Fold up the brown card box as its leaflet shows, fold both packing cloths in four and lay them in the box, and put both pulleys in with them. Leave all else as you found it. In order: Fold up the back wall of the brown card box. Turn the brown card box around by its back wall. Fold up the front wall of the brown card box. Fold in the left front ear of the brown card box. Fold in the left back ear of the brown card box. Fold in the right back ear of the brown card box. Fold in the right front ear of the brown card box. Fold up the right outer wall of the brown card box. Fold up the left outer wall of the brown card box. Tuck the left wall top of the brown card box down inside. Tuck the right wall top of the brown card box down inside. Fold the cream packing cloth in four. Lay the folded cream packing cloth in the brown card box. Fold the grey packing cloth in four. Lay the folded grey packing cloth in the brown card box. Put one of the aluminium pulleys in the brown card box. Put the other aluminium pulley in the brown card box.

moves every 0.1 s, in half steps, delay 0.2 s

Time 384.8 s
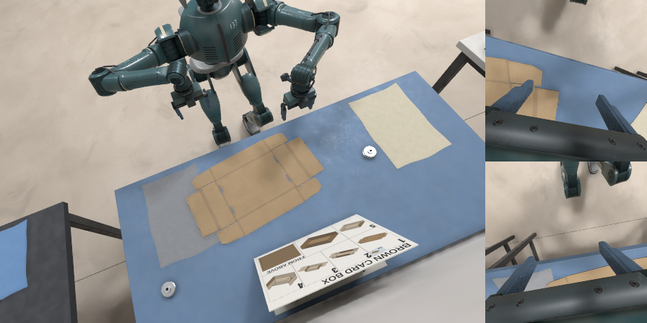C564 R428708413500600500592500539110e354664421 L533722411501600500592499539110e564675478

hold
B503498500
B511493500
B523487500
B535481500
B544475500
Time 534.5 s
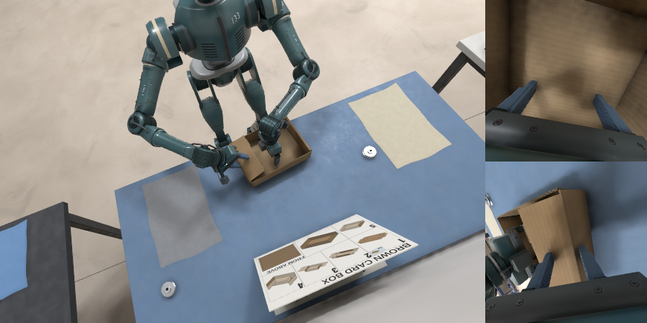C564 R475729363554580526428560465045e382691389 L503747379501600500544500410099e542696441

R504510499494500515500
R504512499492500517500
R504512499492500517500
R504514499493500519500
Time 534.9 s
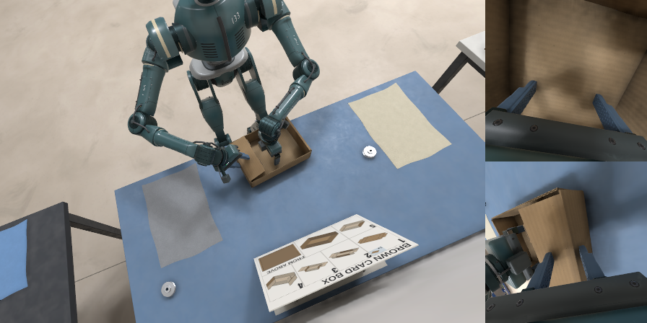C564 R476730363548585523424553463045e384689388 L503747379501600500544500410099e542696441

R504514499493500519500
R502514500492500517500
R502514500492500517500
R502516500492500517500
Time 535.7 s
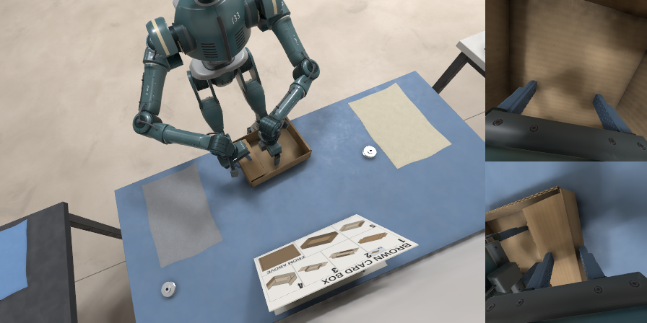C564 R476732364526596512414528458045e392685384 L503747379501600500544500410099e542696441

R502520500492500517500
R502520500494500517500
R502522500494500517500
R502524500494500515500
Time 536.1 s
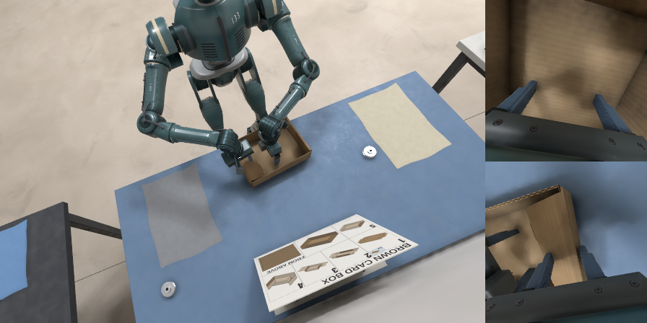C564 R476734364513599506411515457046e398684383 L503747379501600500544500410099e542696441

R502524500494500513500
R502524500495500511500
R502524500497500510500
R502526500499500508500
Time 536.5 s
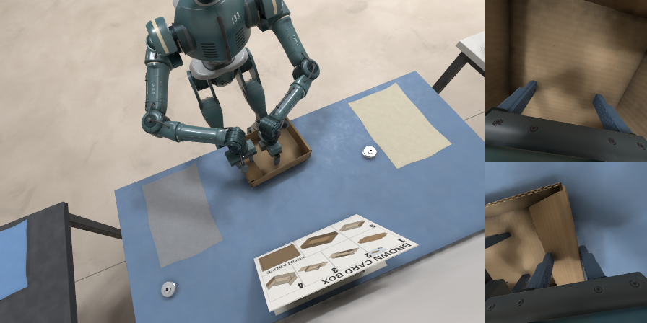C564 R476737364504600501410504456046e402683383 L503747379501600500544500410099e542696441

R502524500499500504500
hold
hold
R500512502
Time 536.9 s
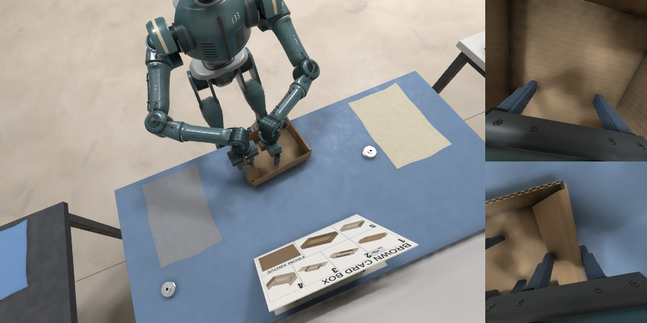C564 R476739364500600499410500456046e404684383 L503747379501600500544500410099e542697441

hold
R500512500502500500497
R496514499
R492518497
R489518495502500502497
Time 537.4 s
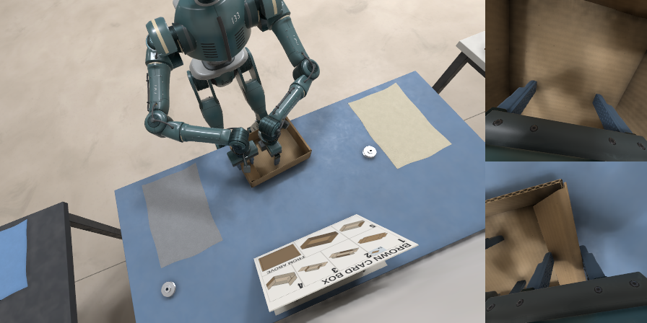C564 R476740364501600499410500456044e404684383 L503747379501600500544500410099e542697441

R487516492
R487514492500502500497
R489512491498502500500
R492508489494500499497
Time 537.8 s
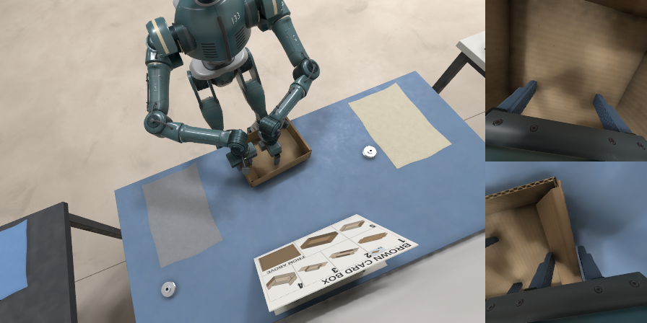C564 R474742363501600499410501456038e402685383 L503747379501600500544500410099e542697441

R496506488492500499500
R496504488490500497497
hold
R497504492498500498497
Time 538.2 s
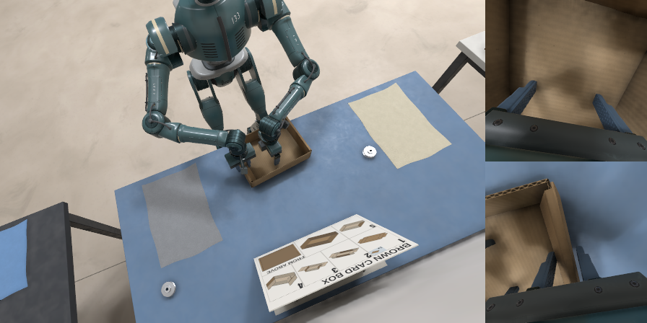C564 R474742362503600494410500456033e400685384 L503747378501600500544500410099e542696441

hold
R495504493500502502497
hold
R495504493498500502497
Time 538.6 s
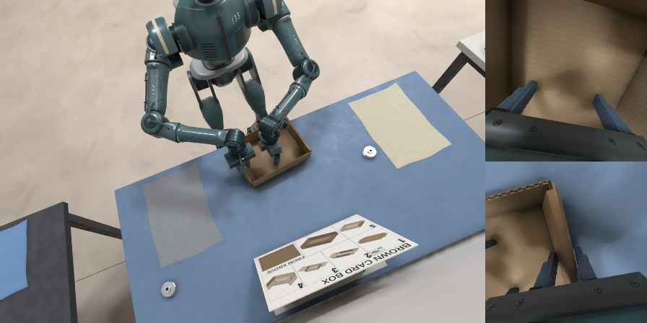C564 R474742362504600494410501456028e400685384 L503747378501600500544500410099e542696441

hold
hold
R500502498500500500500 L500502498
hold
hold
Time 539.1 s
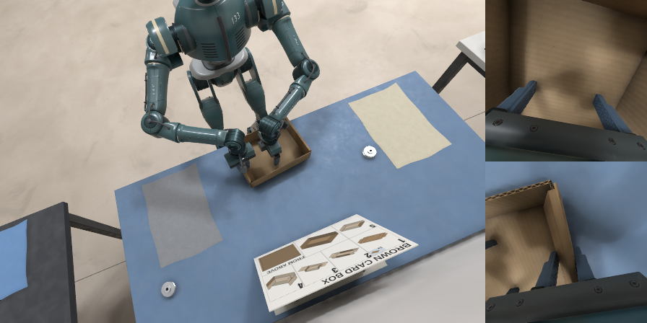C564 R474742362504600494410501456027e399685384 L503747378501600500544500410100e542696441

hold
hold
R495504497500500502495 L500512500
R493504495499502504500 L502520500
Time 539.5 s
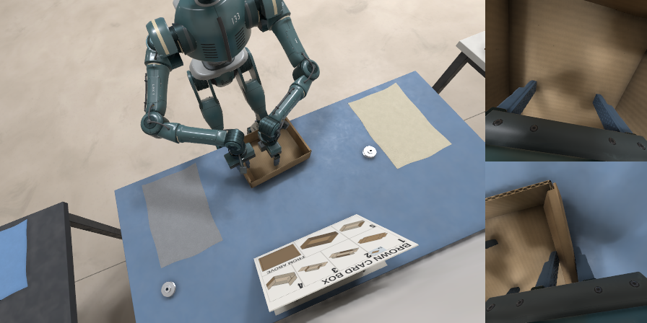C564 R474742361504600494410501456027e399685384 L503747378501600500544500410100e542696441

R493504493494502503500 L502522500
R497504490490500501505 L502524502
R498504486484500498500
R502504482477502495500
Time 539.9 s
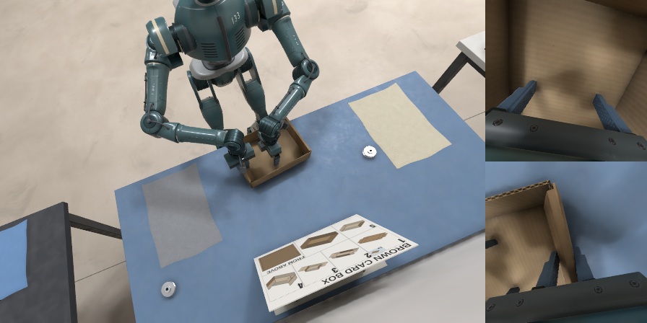C564 R474742361505600492410501455026e399685384 L503747378500600500544500410100e542696441

R505502475471502494500
R506502473469502492505
R506504471469502492500
R506504471469502492505
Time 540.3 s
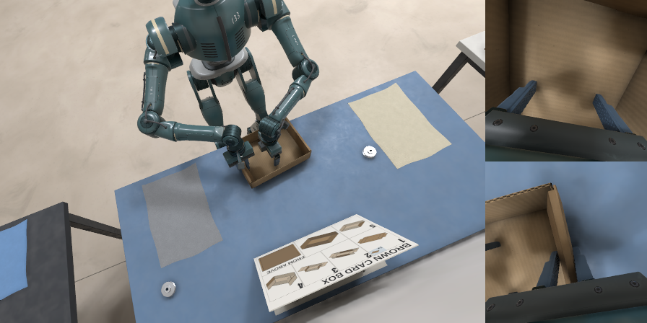C564 R475742359511597477411500455024e395685384 L503747378500600500545500411099e542696441

R508504471469502492500
R506506473473502494505
R507508475477502495500
R505508477479504497505
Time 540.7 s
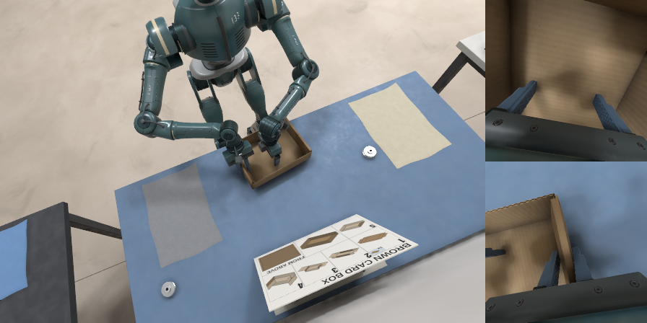C564 R476741356519590460411499455022e392686385 L503747378500600500545500411099e542696441

R505510479482504498500
R504510481486504500505
hold
R504512485494504503505
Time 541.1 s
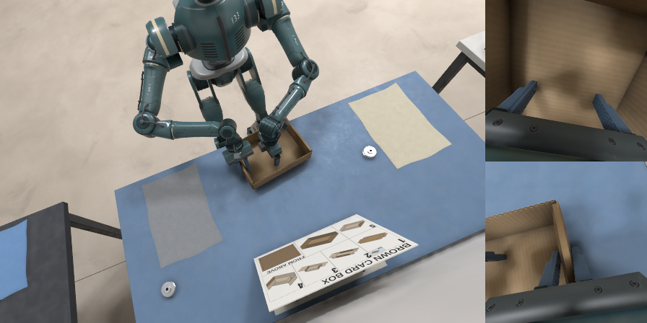C564 R477740355522585452411498455020e390687386 L503747378500600500545500411099e542696441

hold
hold
hold
R501508492496500503504
R497506496496496503500
